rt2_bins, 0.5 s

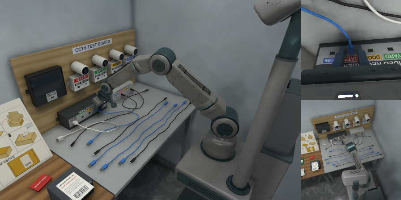R 754 133 48, 49 1 -87, -3 100 -1, 28. Base. Camera -85 785 717, 49 -71 -51, -81 -59 3

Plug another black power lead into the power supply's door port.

0 112 133 144 128 130 137 191 128 128 128
